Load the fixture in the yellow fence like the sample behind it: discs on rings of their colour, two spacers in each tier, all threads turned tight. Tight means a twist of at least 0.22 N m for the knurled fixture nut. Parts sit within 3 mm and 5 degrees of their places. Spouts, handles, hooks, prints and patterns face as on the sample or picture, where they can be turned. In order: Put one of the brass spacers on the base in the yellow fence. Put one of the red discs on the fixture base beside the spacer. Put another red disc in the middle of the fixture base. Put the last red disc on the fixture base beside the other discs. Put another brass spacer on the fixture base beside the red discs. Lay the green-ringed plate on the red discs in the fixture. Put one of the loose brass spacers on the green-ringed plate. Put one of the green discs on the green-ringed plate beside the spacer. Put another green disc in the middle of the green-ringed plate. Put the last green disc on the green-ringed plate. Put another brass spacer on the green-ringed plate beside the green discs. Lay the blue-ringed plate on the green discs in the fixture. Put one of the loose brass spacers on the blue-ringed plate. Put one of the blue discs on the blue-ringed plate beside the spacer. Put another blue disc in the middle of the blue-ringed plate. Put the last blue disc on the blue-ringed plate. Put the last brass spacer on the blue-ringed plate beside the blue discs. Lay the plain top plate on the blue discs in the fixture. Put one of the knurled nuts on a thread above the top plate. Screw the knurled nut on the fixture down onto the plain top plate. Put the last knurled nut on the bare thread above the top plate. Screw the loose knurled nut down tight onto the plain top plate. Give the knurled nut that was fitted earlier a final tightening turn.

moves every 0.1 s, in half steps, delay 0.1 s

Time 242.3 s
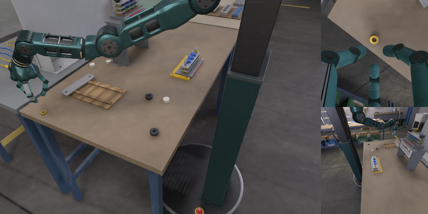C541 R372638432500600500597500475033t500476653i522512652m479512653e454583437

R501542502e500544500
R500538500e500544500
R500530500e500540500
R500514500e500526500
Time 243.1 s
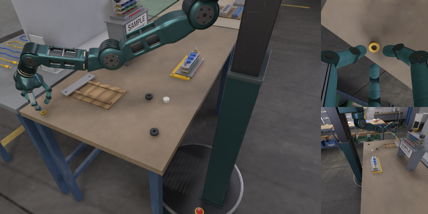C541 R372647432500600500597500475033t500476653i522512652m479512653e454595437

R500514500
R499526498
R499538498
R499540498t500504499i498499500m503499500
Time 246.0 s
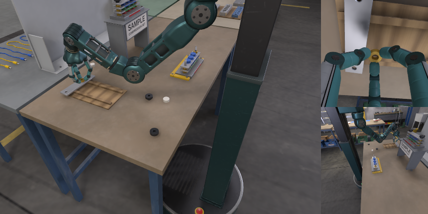C541 R407642473499600500561500421019t500484652i516509652m484509653e472622454

R550498560501528497500
R543502552500524500500
R532506539500518500500
R523508528499512498500
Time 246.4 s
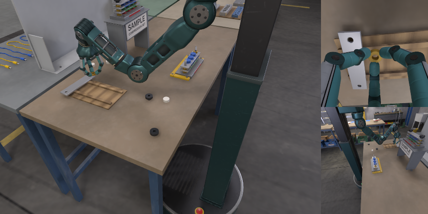C541 R417642486500600500545500411019t500484652i516509652m484509653e476625459

R511506513
hold
R500500500502500499500
hold
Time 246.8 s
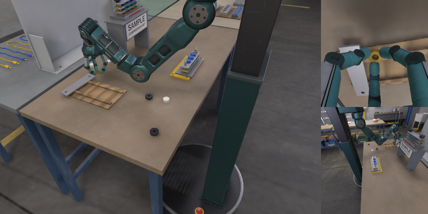C541 R420643489500600500540500408019t500484652i516509652m484509653e477626461

hold
hold
B494500500
B484500500
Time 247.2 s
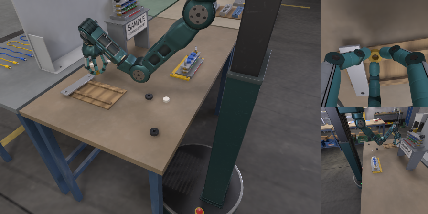C541 R420643489501600500540500408019t500484652i516509652m484509653e477626461

B472500500
B462500500
B452500499
B443500499
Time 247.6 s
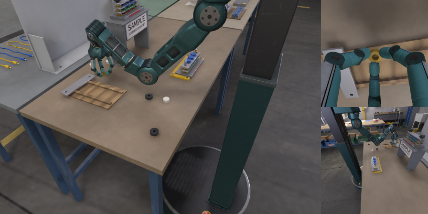C541 R431643484501600500540500408019t500484652i516509652m484509653e486626457

B437500499
B433500500
B430500500
B429500499
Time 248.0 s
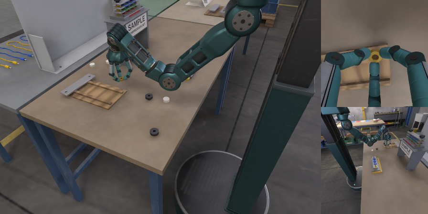C541 R454643472501600500540500408019t500484652i516509652m484509653e508626445

B431500499
Ri495497498m507495496 B434500499
R498500501 B440500500
B448500500
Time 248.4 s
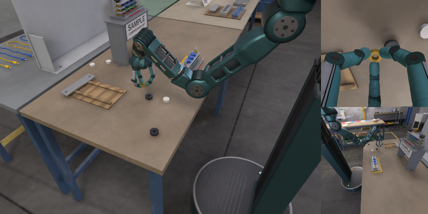C541 R480643460500600500539500408019t500484652i516509652m484509652e534626432

B457500500
B466500499
B477500499
B489500500
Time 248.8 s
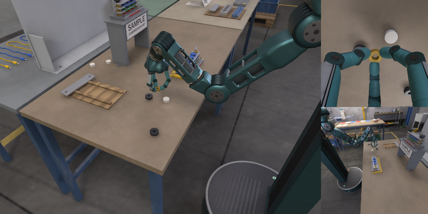C541 R495643452500600501539500408019t500484652i516509652m484509652e550626424

hold
hold
hold
Rm506495497
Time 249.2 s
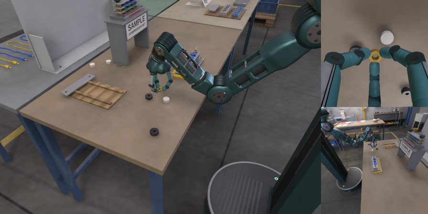C541 R496643451501600500539500408019t500484652i516509652m484509652e553626423

hold
hold
hold
R503490507
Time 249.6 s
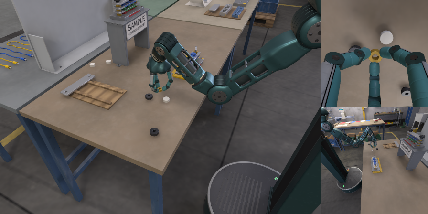C541 R496643451501600500539500408019t500484652i516509652m484509652e553626423

R510476515
R521466533
R530464546500502500500
R537466559
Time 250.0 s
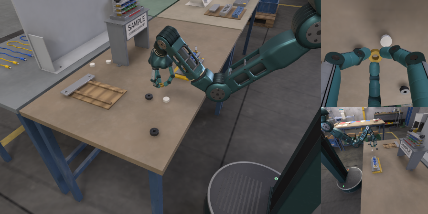C541 R499638456500600500539500408019t500484652i516509652m484509652e552625425

R541468564500504500500
R545472569
R545472569
R545476571499502498500
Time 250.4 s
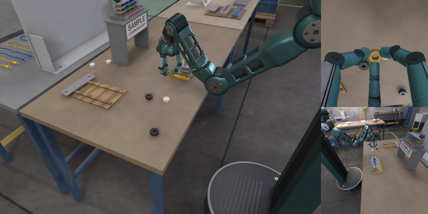C541 R507632469500600500537500407019t500484652i516509652m484509652e553623433

R544476571500504500500
R544480571
R545480571502504499500
R545484571
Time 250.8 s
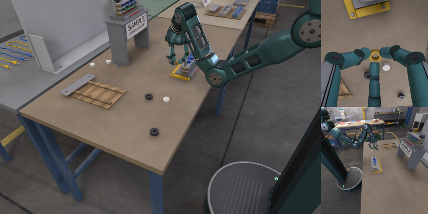C541 R516627484500600500536500407019t500484652i516509652m484509652e556621443

R545486569500502500500
R541488566500502500500
R537492559i495496498m506495497
R528500545502502499500i495496498m506495497
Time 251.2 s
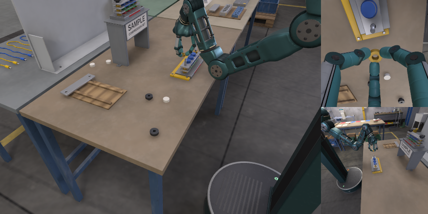C541 R525624498500600500534500406019t500484652i516509652m484509652e560619452

R519506529i495496497m506495497
R509506514i495496497m506495497
Ri495496497m506495497
Ri495496498m506495497
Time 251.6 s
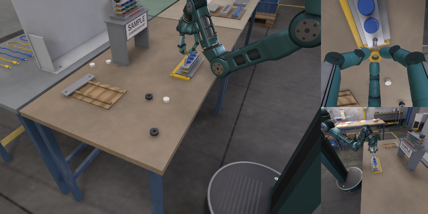C541 R529625503501600501533500406019t500484652i516509652m484509652e563618456

Ri495496498m506495497
R500502500i495496498m506495497
R500516500498500501500i495496497m506495497
R502532499i495496497m506495497
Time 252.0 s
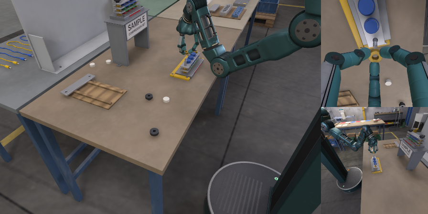C541 R529626503501600501533501406019t500484652i516509652m484509652e563618455

R502536499i495496497m506495497
R500532500i495496498m506495497
R499524498i495496498m506495497
R499524498i495496498m506495497
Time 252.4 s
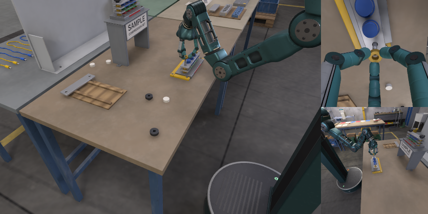C541 R529632503500600500533500406019t500484652i516509652m484509652e566622453

R500530500i495496497m506495497
R500540500t500504498i496497498m505496498
R500538500t500501499i499499499m502499499
R500528500t500499500i501500500m499500500
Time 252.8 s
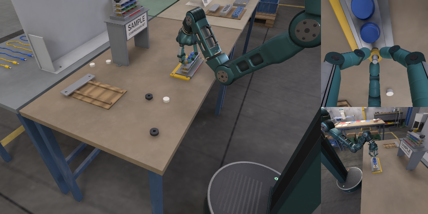C541 R529639503500600500533500406019t500483652i516509652m484509653e568625451

R500516500t500499500i501501500m499501500
Rt500498500i502501500m498501500
Rt500498500i502501500m498501500
Rt500494500i504502500m495503500
Rm495503500
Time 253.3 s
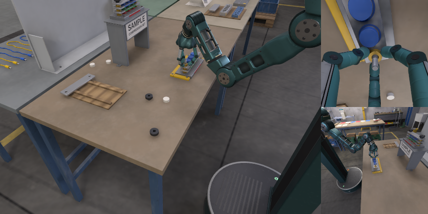C541 R529642503500600500533500406024t500481652i518511652m483510652e569627450

Rt500495500i502501500m497502500
R500496500t500496500m499500500
R500478500
R499458498t500499500
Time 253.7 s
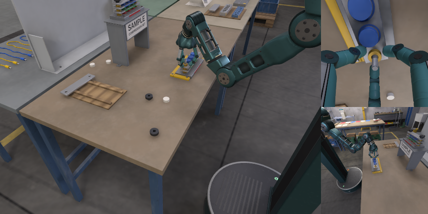C541 R529642503500600500533500406033t500475652i521512652m478513652e569626450

R493448494500502500500t500501500
R484452487t500497500i504502500m497502500
R461468465500506500500t500491500i509505500m492505500
R440488443500510500500t500486500i513507500m487507500
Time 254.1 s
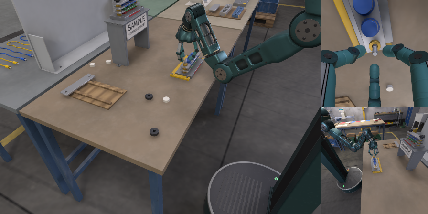C541 R527633502500600500532500405034t500474652i522512652m478513652e565622452

R424502428500512500500t500484500i515509500m485509500
R418506422500512500500t500486500i514508500m486508500
R414508419500514500500
R415510421500514500500
